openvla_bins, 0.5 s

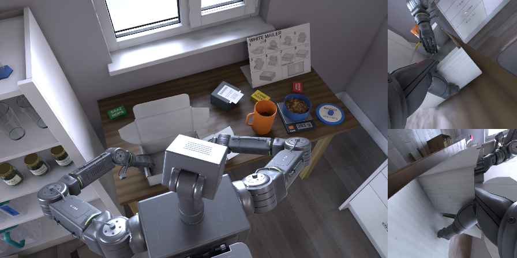R 23 106 1433, -8 5 100, -97 24 -9, 64, tips 13 -4 104, 18 73 106, 3 73 105, -11 73 102, -23 75 92. L -212 191 1382, 5 56 83, -96 27 -12, 12, tips 13 -30 103, 17 -54 105, 3 -55 105, -11 -56 102, -24 -55 92. Base. Camera 1261, -3 -57 -82

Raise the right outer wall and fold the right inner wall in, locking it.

134 126 117 98 132 131 183 127 135 129 128 128 128 128 128 128 128 128 128 128 128 128 128 128 128 128 128 128 0 128 128 128 128 128 128 128 128 128 128 128 128 128 128 128 128 128 128
